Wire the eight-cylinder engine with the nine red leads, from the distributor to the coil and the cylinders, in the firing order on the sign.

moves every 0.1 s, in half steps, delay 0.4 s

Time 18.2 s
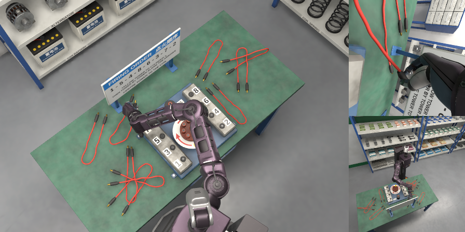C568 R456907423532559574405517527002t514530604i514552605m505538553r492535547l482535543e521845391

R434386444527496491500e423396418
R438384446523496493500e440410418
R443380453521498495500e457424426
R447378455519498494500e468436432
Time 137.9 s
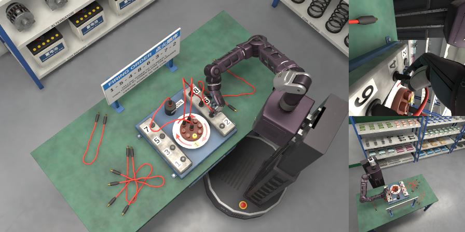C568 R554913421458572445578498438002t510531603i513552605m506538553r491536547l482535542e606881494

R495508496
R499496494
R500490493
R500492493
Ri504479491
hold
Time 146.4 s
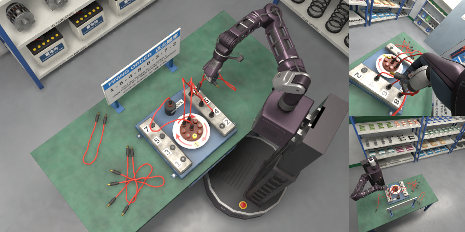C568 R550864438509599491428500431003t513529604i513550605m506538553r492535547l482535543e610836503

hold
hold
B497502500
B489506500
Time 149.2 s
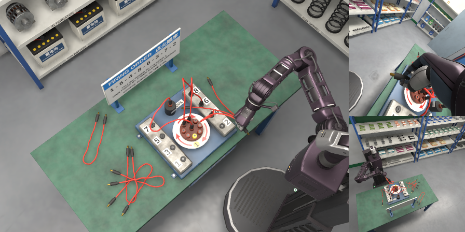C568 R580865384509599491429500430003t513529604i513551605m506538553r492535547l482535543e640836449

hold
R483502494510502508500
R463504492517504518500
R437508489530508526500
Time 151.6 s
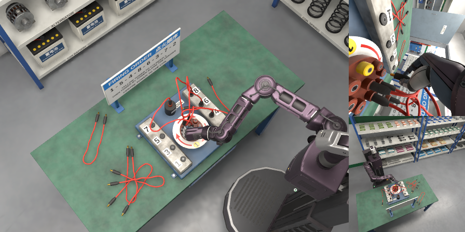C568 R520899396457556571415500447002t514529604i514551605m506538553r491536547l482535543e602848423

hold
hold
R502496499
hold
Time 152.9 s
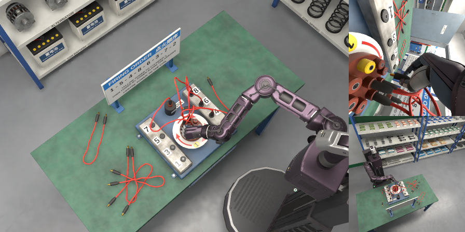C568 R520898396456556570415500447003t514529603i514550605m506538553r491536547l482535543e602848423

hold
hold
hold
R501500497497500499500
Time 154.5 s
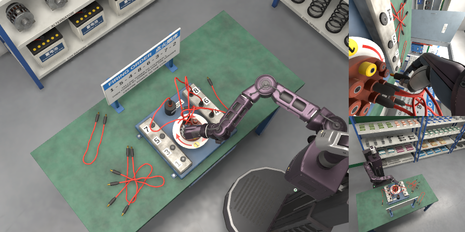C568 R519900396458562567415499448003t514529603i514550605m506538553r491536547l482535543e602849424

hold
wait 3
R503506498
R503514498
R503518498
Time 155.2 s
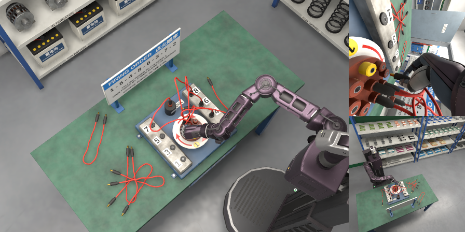C568 R519900396458562567415499448003t514529603i514550605m506538553r491536547l482535543e602849424

R501518497
hold
hold
hold
hold
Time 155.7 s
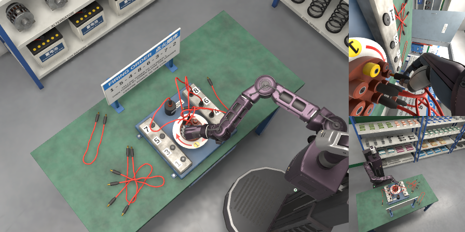C568 R520902396458562567415499448003t514529603i514550605m506538553r491536547l482535543e602851424

R498502501492500495500t502523490i504476488
R497504502486500492500t502522491
R498508504484500489500t502521491i504477489
R500514504488500491500
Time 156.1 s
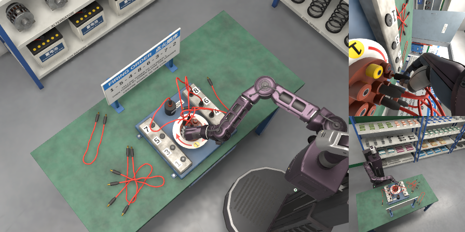C568 R520903396458561567415499448003t513529603i514550605m506538553r491536547l482535543e602851424

R503522505491500493500t503521492i504478490
R505526504
R505524501t503520492i504479490
hold
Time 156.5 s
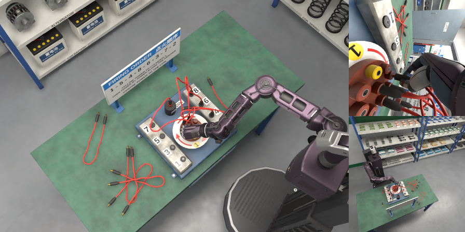C568 R520904396462569561415499448003t513529603i513550604m506538553r491536547l482535543e603851425

hold
hold
R500520504i504479491
R499520505
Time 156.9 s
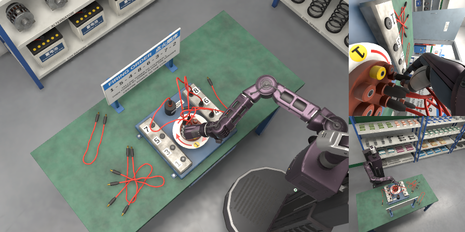C568 R520905396461570560415498448003t510529603i513551605m506538553r491536547l482535543e604852425

R497520507
hold
hold
hold
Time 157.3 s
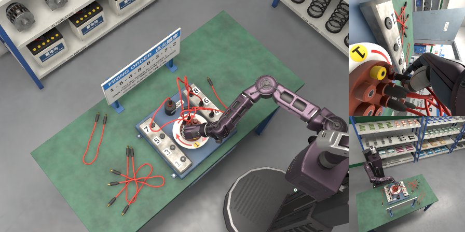C568 R520906396462570560415498448003t511529603i513551605m506538553r491536547l482535543e604852425

R500512504e500496500
R498502501
R497490499
R498490497
R499492498
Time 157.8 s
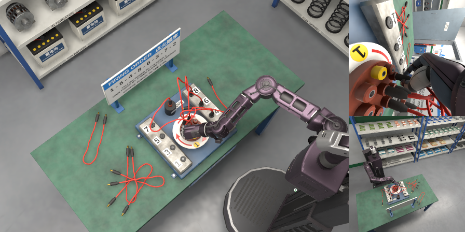C568 R520906396462570560415498448002t511529603i513551605m506538553r491536547l482535543e603852425

Rt501521491
hold
R501494497
Rt500511496i502490496
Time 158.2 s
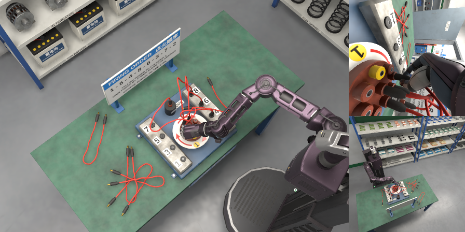C568 R520905396463571560415499448003t513528604i513550604m506538553r491536547l482535543e603850425

Rt501500500i500499500
Rt500498500i500502500
Rt499498500
hold
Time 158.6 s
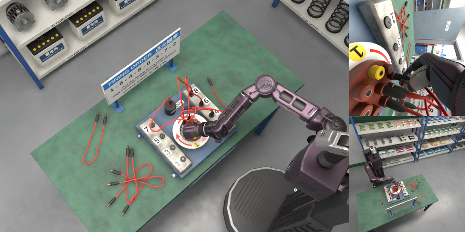C568 R520905397463571560415499448003t513528604i513550604m506538553r491536547l482535543e603850425

Ri500501500
R505492490
R513474476i500499500
R523452461i500499500
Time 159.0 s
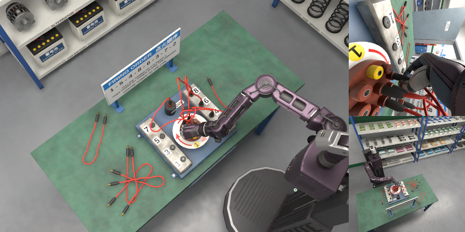C568 R520904396462571560415499448007t514525604i513552605m506538553r491536547l482535543e603850425

R530434449t500499500m500499502r500500501l500500501
R530416449t500495500i500505500m500500502r500499503e499438494
R525400457m500499506l500498504
R518384471i499505501m500500504r500498505l500499503
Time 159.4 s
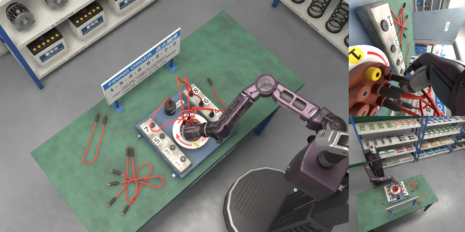C568 R522900393462571560415499448007t513525604i513552605m506538553r491536547l482535543e603847425

R509376483m500500505r500500504l501499505
R503384493m500500504r500500502l501499503
R501406497m500499503r500500502e515440493
R502440499m500500502r500500502l500500501
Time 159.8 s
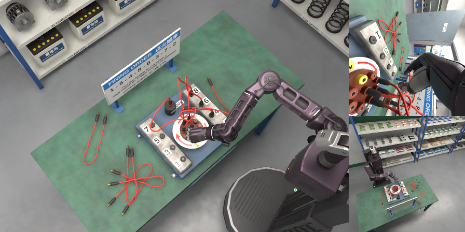C568 R526882385462571560415499448013t513521604i513557605m506537558r491535550l481534546e603835423

R501470497l500500501
hold
Rr500499501
hold
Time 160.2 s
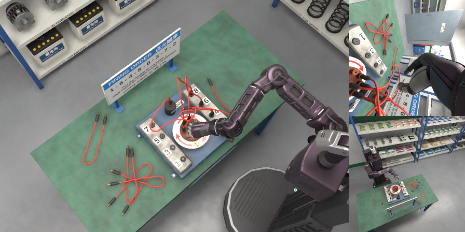C568 R527864385462571560415499448014t513520604i512558606m506536562r491534554l482533549e605824422

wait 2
B501502500
B503506498
B506514496
B509522494
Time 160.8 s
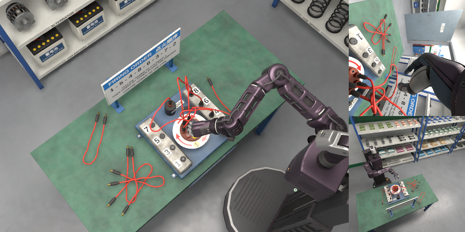C568 R527863385463571560415499448015t513520604i512558606m506537562r491534555l482533550e606823422

B512529492
R497500495 B514536489
B517542487
B520548486
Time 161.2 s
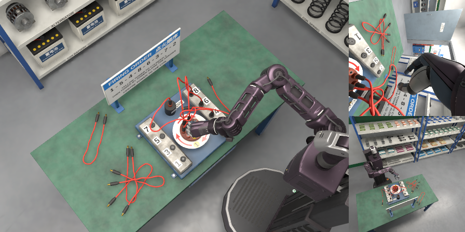C568 R523863383463571560414499449015t513520604i512558606m506537562r491534555l482533550e602823419

B522553485
B524558484
B526563482
B527565481
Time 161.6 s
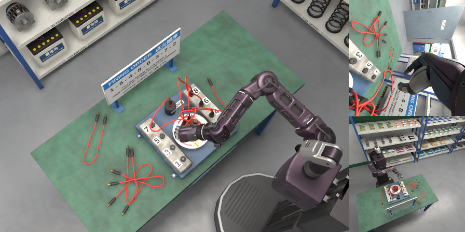C568 R510862377465571562413499452015t513520604i512558606m506537562r491534555l482533550e590823411

B528568480
B529569480
B529570480
B529570480
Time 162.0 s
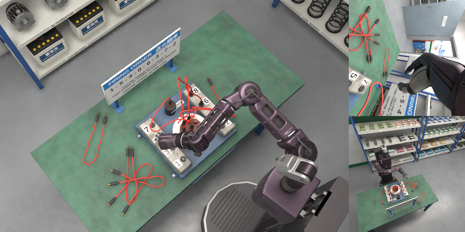C568 R490863370468571563410499456015t513520604i512558606m506537562r491534555l482533550e571823400

B529570480
B528567481
B527565481
B526562482
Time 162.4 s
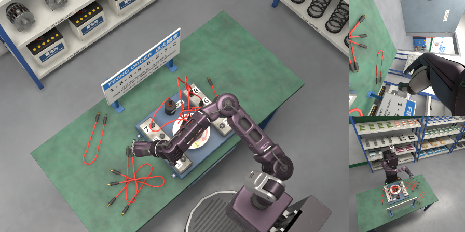C568 R466863362472571565408499461015t513520604i512558606m506537562r491534555l482533550e549823387

B524557484
B522552486
B519547487
B516541488
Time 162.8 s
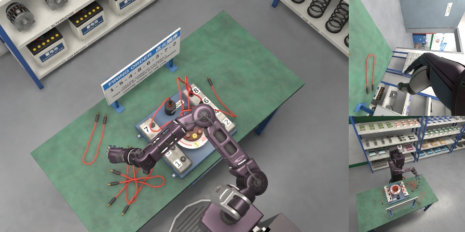C568 R443863356476571566406499466015t513520604i512558606m506537562r491534555l482533550e528823377

B513534490
B511527492
B508520494
B505512497
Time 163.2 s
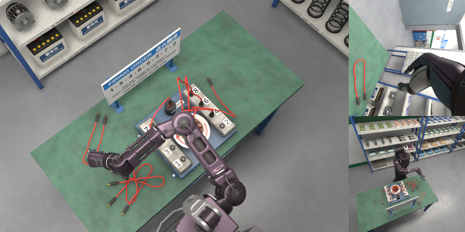C568 R426863353478571567405499470015t513520604i512558606m506537562r491534555l482533550e512823370

hold
hold
hold
hold
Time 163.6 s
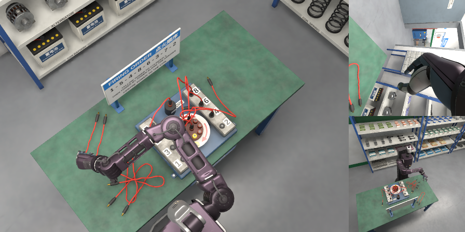C568 R418863352480571568404500472015t513520604i512558606m506537562r491534555l482533550e505823367

hold
hold
hold
hold
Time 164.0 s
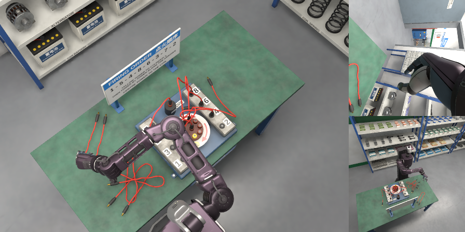C568 R419863352479571568404499472015t513520604i512558606m506537562r491534555l482533550e505823367

R502506524500506503500
R502514555500512506500
R504528593500518508500
R508538616499522510500
R508558624500524511500
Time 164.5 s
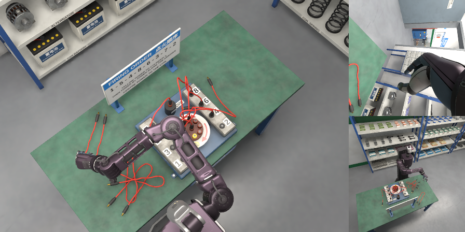C568 R419863353480571568404499472015t513520604i512558606m506537562r491534555l482533550e505824368

R506578617502522510500e520560525
R505598605503520508500e513566518
R504606593502518507500
R506616583502516507500
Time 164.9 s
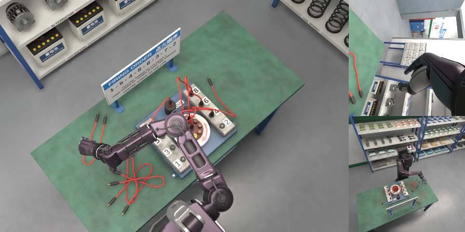C568 R420870373485570570401493486015t513520604i512558606m506537562r491534555l482533550e510831374

R504620576502514507500
R504624573502512507500
R503622569503512506500e486584483
R501616562503512506500e480578475
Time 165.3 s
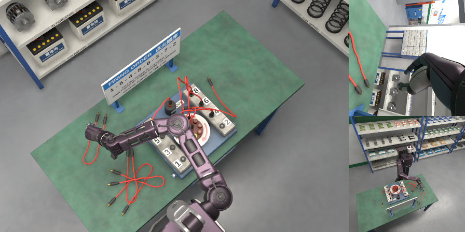C568 R421890392490569572401488498015t513520604i512558606m506537562r491534555l482533550e512845376

R499604550501510504500
R496586535501506504500
R495564523500504503500
R494538509
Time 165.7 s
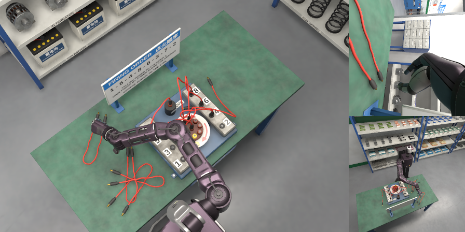C568 R422913407494568573401484506015t513520604i512558606m506537562r491534555l482533550e510861374

hold
hold
hold
hold
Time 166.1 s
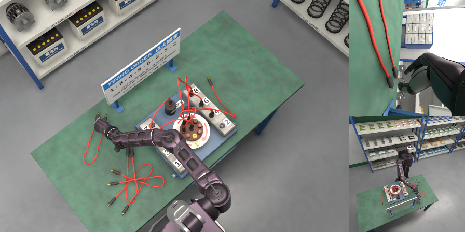C568 R421927412495568573402483510015t513520604i512558606m506537562r491534555l482533550e506871368

R503506511
R505514524500502500500
R506524528
R503528523i500498500
R503528514t500504500i501493499
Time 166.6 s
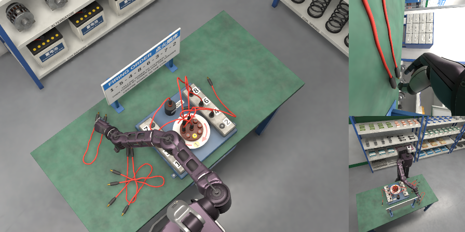C568 R421927413495568573402483510015t513520604i512558606m506537562r491534555l482533550e506872368

R501524504t500502501i500498500
Rt500504500i501494499
R500504497t499500500i500502500
hold
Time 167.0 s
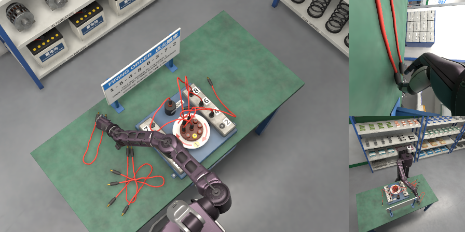C568 R422933418496568573402483511013t513521604i513556606m506537562r491534555l482533550e504875365

Rt500504500i500496500
Rt500504500i500496500
Rt500504500i500496500
Rt500501500i500499500
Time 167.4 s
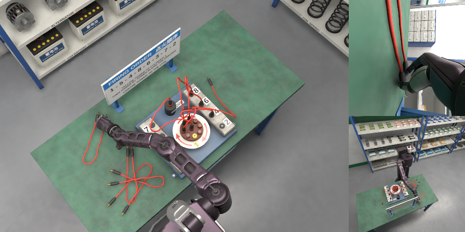C568 R422934418496568573402483511010t513523604i513554605m506537562r491534555l482533550e503877363

Rt501505499i501494498
Rt501511497i502488496m500500497r500500498l501500498
Rt501514495i502485494
Rt501514495r500500497
Rt501514495m500500497l501500498
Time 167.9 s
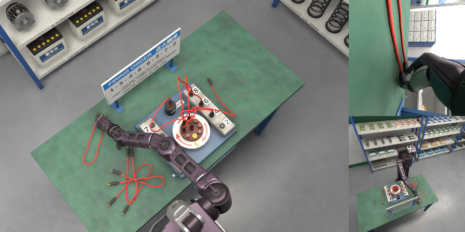C568 R422934418496568573402483511006t513526604i513552606m506537562r491534555l482533550e503877363

Rr500500498
Rm500500497r500500498l500500498
Rm500500497r500500498l500500498
Rt501507498i501493498m500500499r500500499l500500499
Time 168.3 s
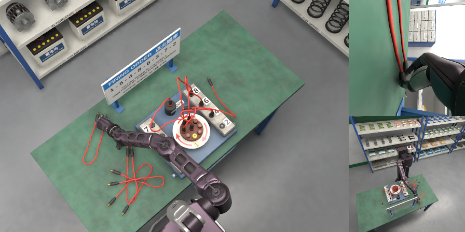C568 R422934418496568573402483511004t513527604i513550605m506537559r491534553l482533548e503877363

Rt500499500i500499500m500500501r500500501l500500501
Rt500498500i500502500
Rt500498500i500503500
Rm500500501
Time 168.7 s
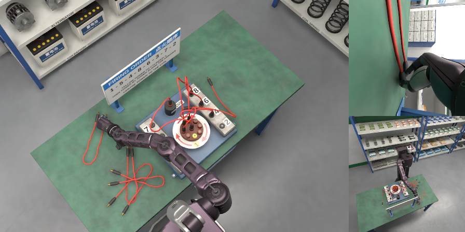C568 R422934418496568573402483511004t513527604i513550605m506537556r492533551l482533545e503877363

Rt500499500
Ri500501500m500500501r500500501l501500501
R499500499i499502500m500499503r500500502
R499502499t500504500i500496500m499499505r500500504l500500503
Ri500496500m499500504
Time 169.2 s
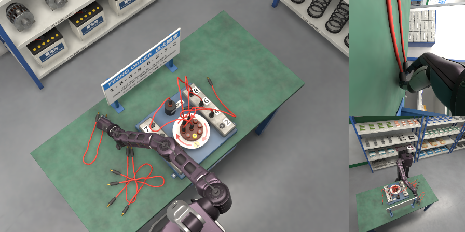C568 R422934418496568573402483511008t512524604i513553605m506537558r492533552l482533547e503877363

hold
Rt501500500i500499500
Rt502506498i501494498m500500499r500501499
Rt502511497i502488496m500500497r500500497l501500498
Rt502514495i502485494
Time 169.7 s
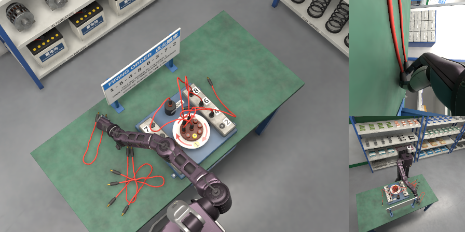C568 R422935418496568573402483511005t512526604i513552606m505537562r492533556l482533550e502877363

Rt502511497i502489496m500500497
Rt501507498i501493498m500500497r500500498l501500498
Rt501505499i501495499r500500498l500500498
Rm500500497r500500498
Ri501494498r500500498l500500498
